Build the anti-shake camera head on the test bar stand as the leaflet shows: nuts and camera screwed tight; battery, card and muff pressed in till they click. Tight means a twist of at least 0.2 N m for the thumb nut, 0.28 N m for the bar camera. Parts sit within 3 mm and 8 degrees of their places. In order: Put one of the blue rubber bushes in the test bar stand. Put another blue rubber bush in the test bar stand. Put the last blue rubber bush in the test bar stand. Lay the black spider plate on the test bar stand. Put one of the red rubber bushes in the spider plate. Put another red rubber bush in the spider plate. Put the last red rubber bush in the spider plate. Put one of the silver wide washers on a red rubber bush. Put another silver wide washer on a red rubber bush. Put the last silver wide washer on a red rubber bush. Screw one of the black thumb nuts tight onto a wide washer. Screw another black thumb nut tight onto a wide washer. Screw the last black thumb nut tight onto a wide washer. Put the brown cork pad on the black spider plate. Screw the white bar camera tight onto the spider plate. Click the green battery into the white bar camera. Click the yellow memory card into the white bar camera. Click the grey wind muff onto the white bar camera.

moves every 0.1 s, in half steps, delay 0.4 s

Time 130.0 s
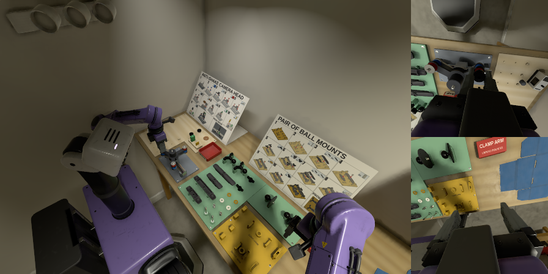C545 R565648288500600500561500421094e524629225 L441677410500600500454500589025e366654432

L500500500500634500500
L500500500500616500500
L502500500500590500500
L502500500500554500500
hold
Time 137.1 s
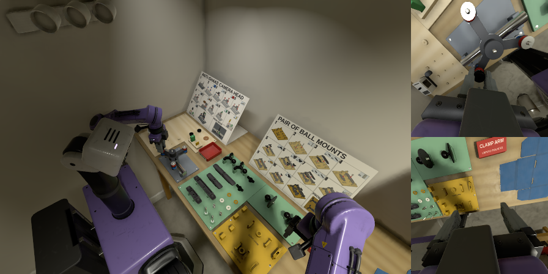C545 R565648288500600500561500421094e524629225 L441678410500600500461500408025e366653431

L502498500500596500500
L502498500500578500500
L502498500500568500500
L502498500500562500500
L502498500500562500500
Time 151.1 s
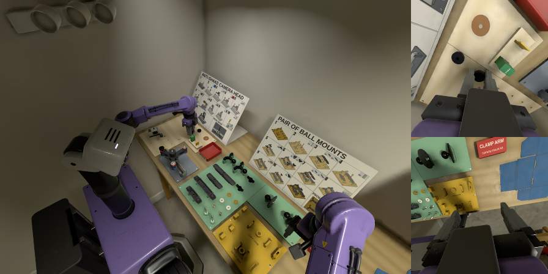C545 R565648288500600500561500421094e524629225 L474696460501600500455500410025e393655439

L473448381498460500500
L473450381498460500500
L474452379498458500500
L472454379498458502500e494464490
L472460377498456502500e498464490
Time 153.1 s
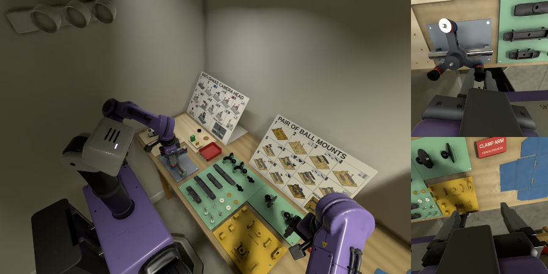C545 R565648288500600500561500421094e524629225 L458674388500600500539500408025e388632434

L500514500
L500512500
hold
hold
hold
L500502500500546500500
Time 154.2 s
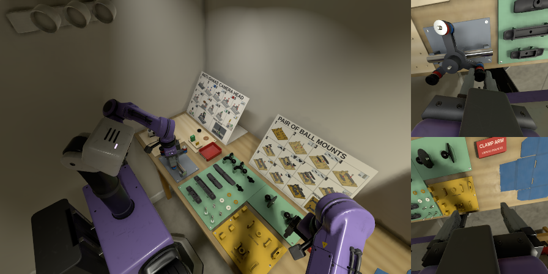C545 R565648288500600500561500421094e524629225 L458676388500600500527500404025e388633434

L502504500500642500500e520532511
L502504500500642500500
L502504500500640498500e518538511
L502502500500640498500
L502502500500640498500e520540509
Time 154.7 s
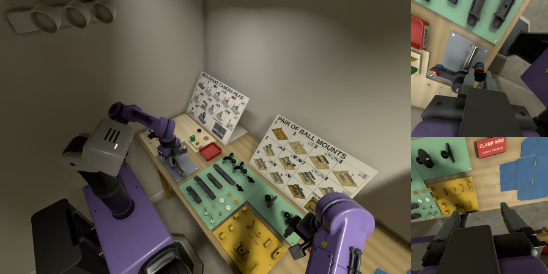C545 R565648288500600500561500421094e524629225 L458676388500600500432500427025e392639437

L502502500500642500500
L502502500500642500500e526546509
L502502500500642498500e520534505
L502502500500640498500e512522503
L502502500500640498500e506510500
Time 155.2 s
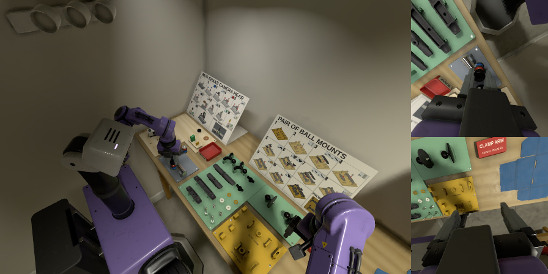C545 R565648288500600500561500421094e524629225 L458676388500600500402500521025e396646439

L502502500500640500500e504504500
L502502498500642500500e504502500
L502502498500642500500e500502502
L502502498500640500500e500504502
L502502498500640500500e498502502
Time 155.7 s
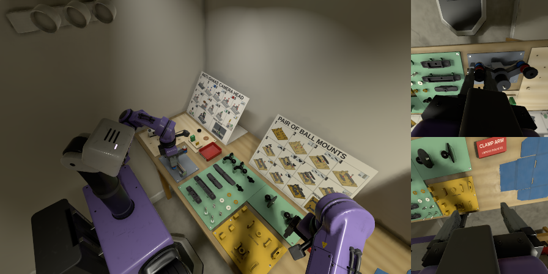C545 R565648288500600500561500421094e524629225 L458677388500600500479500598025e399652440

L502502498500632500500
L502502498500594500500
L502502498500550500500
hold
hold
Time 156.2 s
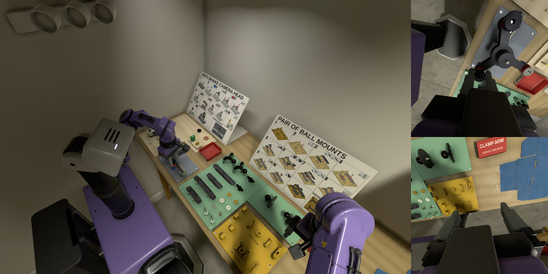C545 R565648288500600500561500421094e524629225 L458677388500600500574500568025e400652440

hold
L502500500
hold
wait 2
L500500500
hold
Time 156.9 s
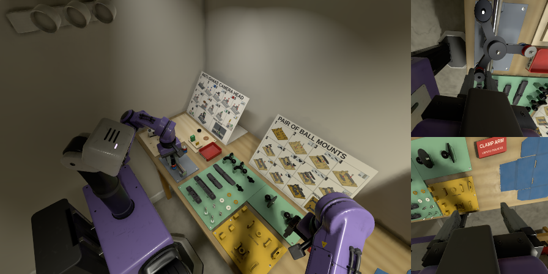C545 R565648288500600500561500421094e524629225 L458677388500600500587500550025e400654440

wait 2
L500500500500500500515
L500500500500500500510
hold
L500500500500472500500
L500502500500426500500
L500502500500386500500
L500502500500366500500e478466495
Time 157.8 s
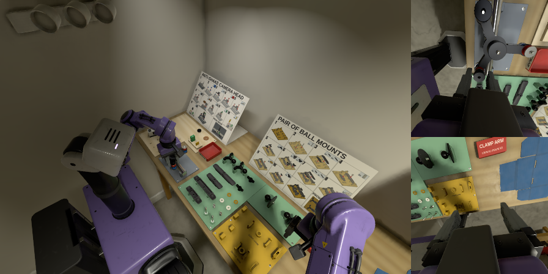C545 R565648288500600500561500421094e523629225 L458677388500600500587500550035e400654440

L500500500500362498500
L500500500500362498500
L500500500500362500500
L500498500500360500500e482470493
L500498500500360500500
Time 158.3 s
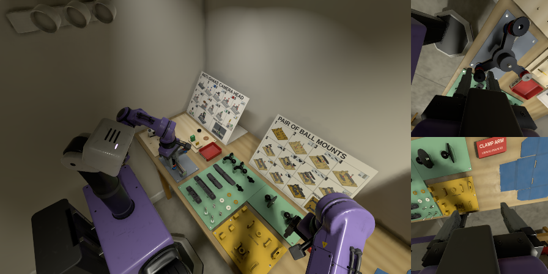C545 R565648288500600500561500421094e524629225 L458677388500600500538500592035e397649439

L500500500500360500500
L500500500500362500500
L500500500500362500500e482472491
L500498500500360500500
L500500500500360500500
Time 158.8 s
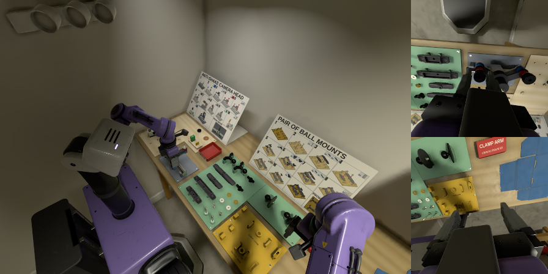C545 R565648288500600500561500421094e523629225 L458677388500600500440500580035e393642437

L500500500500360500500e485472487
L500500500500362500500
L500498500500362500500
L500498502500362500500e487472485
L500500500500360500500
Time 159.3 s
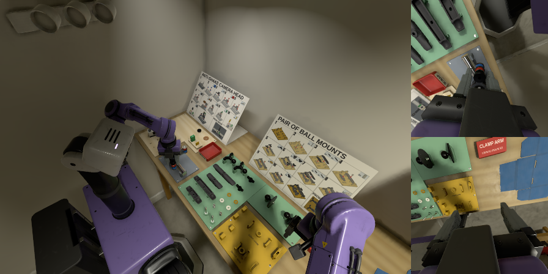C545 R565648288500600500561500421094e524629225 L458677388500600500401500488035e390635435

L500500500500360500500
L500500500500360500500e487470481
L500498500500362500500
L498500500500362500500
L498500500500360500500e487470477
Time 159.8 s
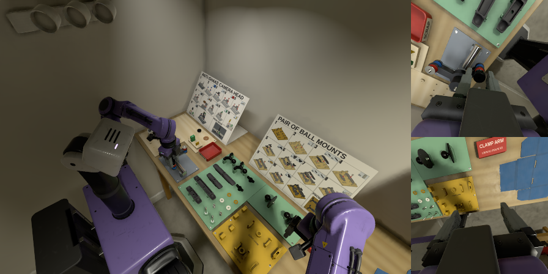C545 R565648288500600500561500421094e524629225 L458677388500600500470500405035e386627431

L500500500500374500500e492484490
L500500500500396500500e498496498
L500500500500430500500
hold
hold
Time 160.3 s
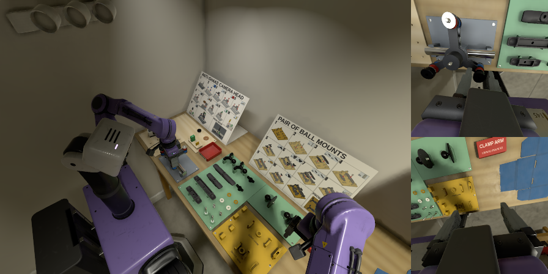C545 R565648288500600500561500421094e524629225 L458677388500600500559500419035e384621427

hold
hold
L500500502500500500486
hold
hold
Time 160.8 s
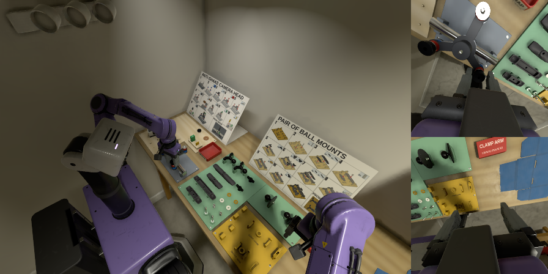C545 R565648288500600500561500421094e524629225 L458677388500600500586500449035e383620426

hold
L502500500500510500500
L502500500500550500495e507518514
L502500500500594500500
L500500500498626500500
L500500500500638500500e513536525
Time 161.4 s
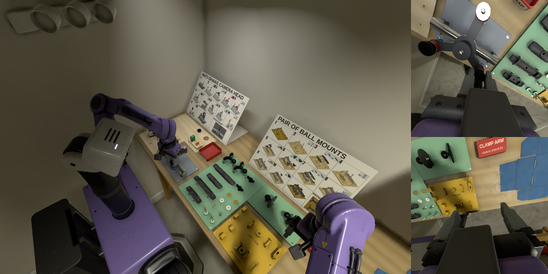C545 R565648288500600500561500421094e524629225 L458677388500600500586500449025e383620426

L500500500500640500500
L500500500500640500500
L500500500500640500500e513532519
L500500500500640500500
L500500500500640500500
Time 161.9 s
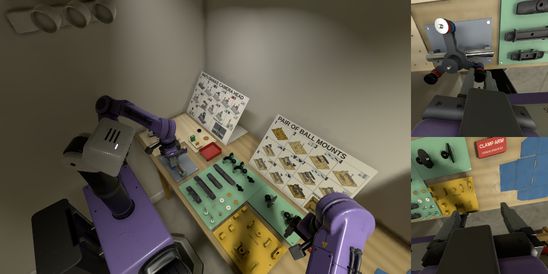C545 R565648288500600500561500421094e524629225 L458677388500600500528500404025e385625430

L500500500500638500500e515532515
L502500500500638500500
L502500500500640500500
L502500500500640500500e515530513
L502500500500640500500
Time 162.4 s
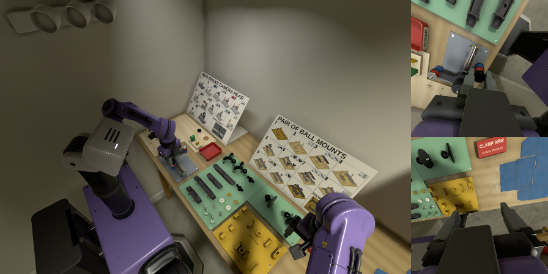C545 R565648288500600500561500421094e524629225 L458677388500600500431500428025e388632433

L502500500500640500500
L502500500500640500500e515534513
L502500500500640500500
L502500500500638500500
L502500500500638500500e520534509
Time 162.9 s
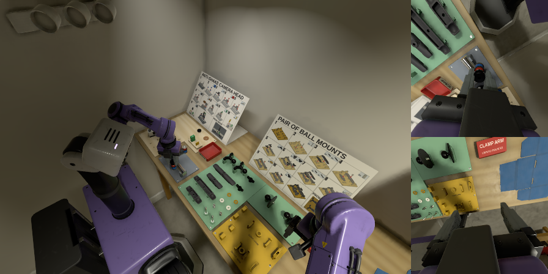C545 R565648288500600500561500421094e524629225 L458677388500600500403500523025e391639436

L502500500500638500500
L502500500500640500500
L502500500498640500500e522542507
L502500500498640500500
L502500500498640500500e512522503
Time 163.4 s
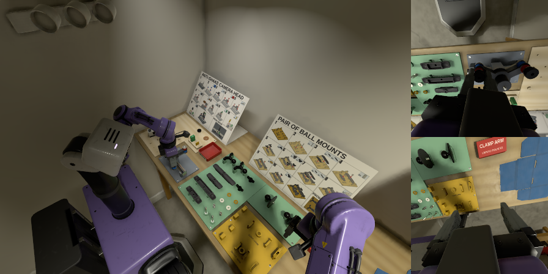C545 R565648288500600500561500421094e524629225 L458677388500600500471500596025e395645438

L502500500500640498500
L502500500500636498500
L502500500500620500500
L502500500500596500500
L502500500500560500500
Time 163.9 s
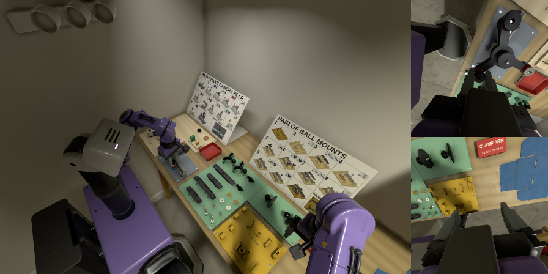C545 R565648288500600500561500421094e524629225 L458677388500600500575500566025e400653440

hold
hold
hold
L502500500500500500515
L502500500500500500510
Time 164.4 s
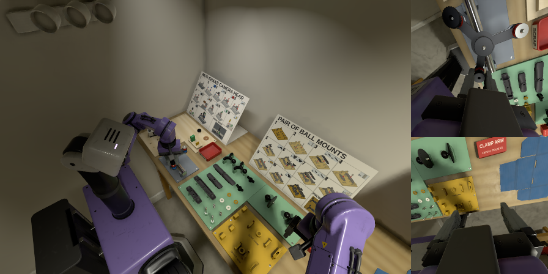C545 R565648288500600500561500421094e524629225 L458677388500600500600500508025e402657440

hold
L498500498500470500500
L498500498500426500500
L498500500500386500500e478470499
L500498500500366500500
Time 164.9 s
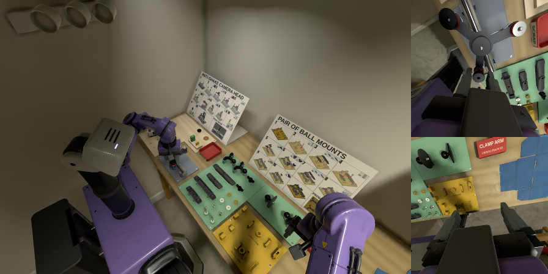C545 R565648288500600500561500421094e524629225 L458677388500600500600500506035e402657440

L500498500500362498500
L500498500500360498500
L500500500500362498500e478464493
L500500500500360500500
L500500500500362500500
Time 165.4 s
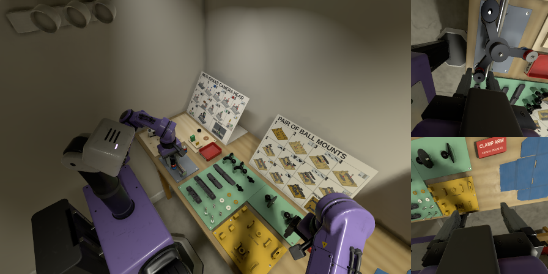C545 R565648288500600500561500421094e524629225 L458677388499600500575500566035e400653440

L500500500500360500500e482468491
L500498500500362500500
L500498500500360500500
L500498500500360500500e482470491
L500500500500360498500
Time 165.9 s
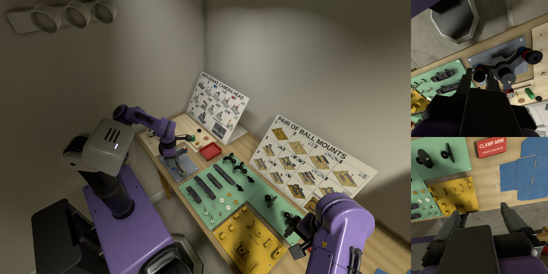C545 R565648288500600500561500421094e524629225 L458677388500600500471500596035e394643438

L500500500500362500500
L500500500500362500500e484474489
L500500500500362500500
L500500500500360500500
L500500500500360500500e487472487
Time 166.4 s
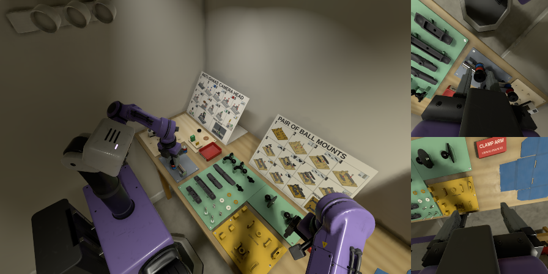C545 R565648288500600500561500421094e523629225 L458677388500600500406500533035e391638436

L498498500500360500500
L498498500500362500500
L500500500500362500500e487470483
L500500500500362500500
L500500500500360500500
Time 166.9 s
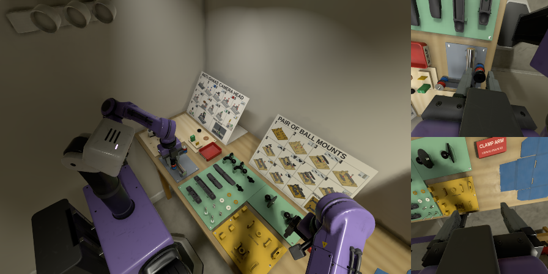C545 R565648288500600500561500421094e524629225 L458677388500600500431500428035e387630432

L500498500500360500500e485468477
L500500500500360500500
L500500500500378500500e492486490
L500500500500406500500
L500500500500440500500
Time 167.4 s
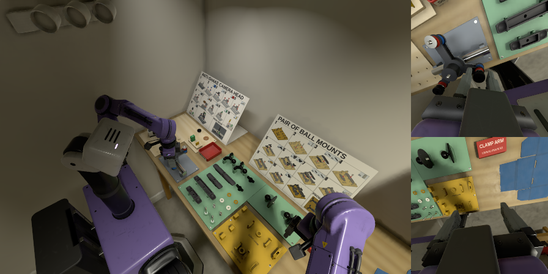C545 R565648288500600500561500421094e524629225 L458677388500600500528500404035e384623428

hold
hold
hold
L500500500500500500486
hold
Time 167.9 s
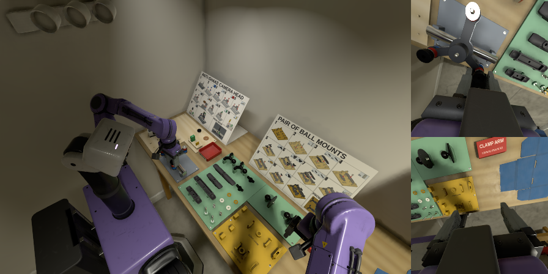C545 R565648288500600500561500421094e523629225 L458677388500600500580500441035e383620426

hold
hold
hold
L500500498500530498495e504514510
L500500498500574500500
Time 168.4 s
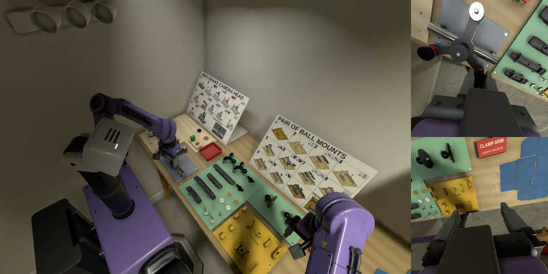C545 R565648288500600500561500421094e524630225 L458677388500600500581500441025e383620425

L500500498498614500500
L500500498498634500500e513538525
L500500500500640500500
L500500500500640500500
L500500500500640500500e515534521
L500500500500640500500
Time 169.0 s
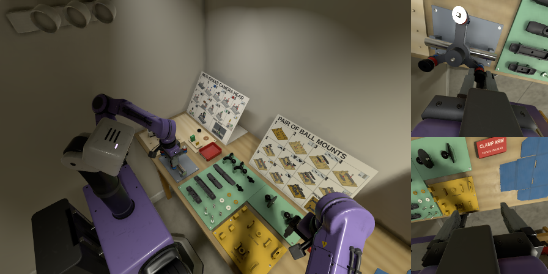C545 R565648288500600500561500421094e524629225 L458677388500600500557500418025e384622428

L500500500500640500500
L500500500500640500500e515532517
L500500500500638500500
L500500500500638500500
L500500500500638500500e513530513
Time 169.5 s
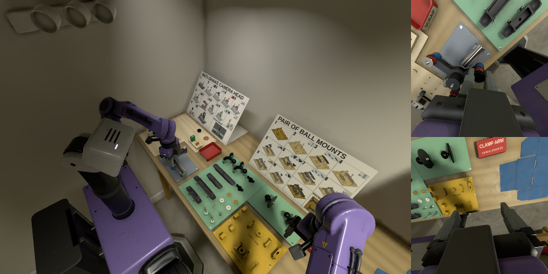C545 R565648288500600500561500421094e523629225 L458677388500600500457500410025e387630432

L502500500500640500500
L502500500500640500500
L502500500500640500500e515532513
L502500500500640500500
L502500500500640500500
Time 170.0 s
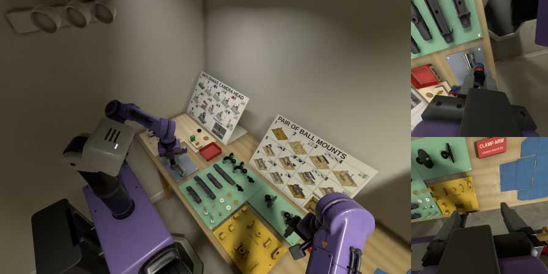C545 R565648288500600500561500421094e524630225 L458677388500600500400500501025e391637436

L502500500500640500500e518536511
L502500500500638500500
L502500500498638500500
L502500500498640500500e524542507
L502500500498640500500
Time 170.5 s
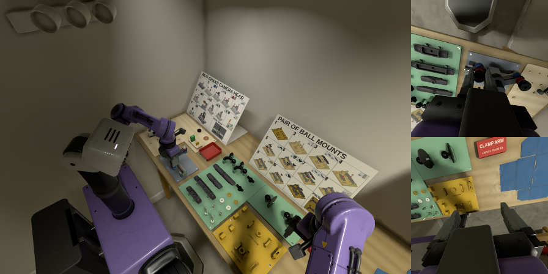C545 R565648288500600500561500421094e524629225 L458677388500600500442500582025e394642438

L502500500500640498500e518534505
L502500500500640498500
L502500500500640498500
L502500500500628500500
L502500500500610500500
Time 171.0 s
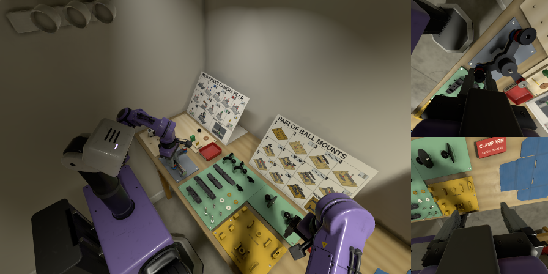C545 R565648288500600500561500421094e523629225 L458677388499600500550500586025e399652439

L502500498500578500500
L502500498500544500500
hold
hold
hold
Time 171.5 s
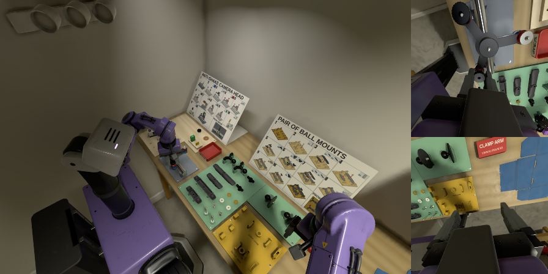C545 R565648288500600500561500421094e524629225 L458677388500600500599500517025e402657440

L502500498500500500515
L502500498500498500510
hold
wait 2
L500500500
L498500500500490500500
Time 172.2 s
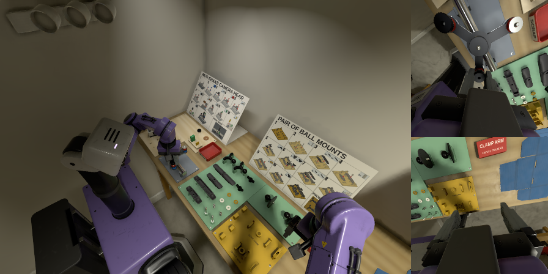C545 R565648288500600500561500421094e524629225 L458677388500600500600500497025e403658440

L498500500500450500500
L498500500500406500500
L500500500500374500500e478468499
L500500500500362500500
L500500500500360500500
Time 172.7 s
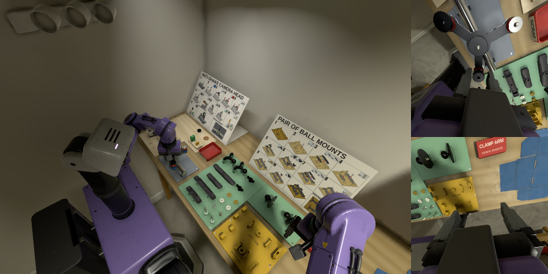C545 R565648288500600500561500421094e524629225 L458677388500600500600500499035e403658440

L500498502500360498500
L500498500500362498500e478464493
L500498500500362498500
L500500500500362500500
L500500500500360500500
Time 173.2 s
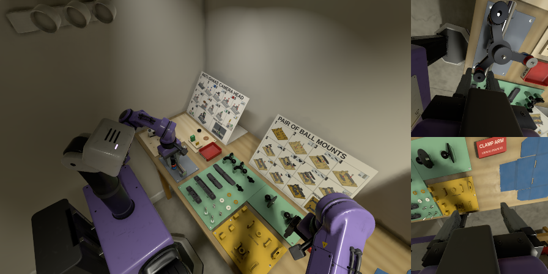C545 R565648288500600500561500421094e524629225 L458678388499600500567500574035e399651439

L500500500500360500500e482468491
L500500500500360500500
L500500500500362500500
L500498500500362500500e486474491
L500498500500362498500
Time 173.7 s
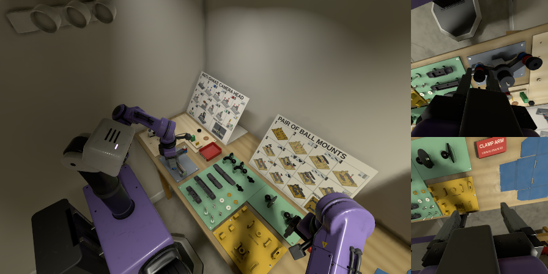C545 R565648288500600500561500421094e524629225 L458677388500600500460500592035e393641437

L500498500500360498500
L500500500500360500500
L500500500500360500500e487472487
L500500500500362500500
L500500500500362500500
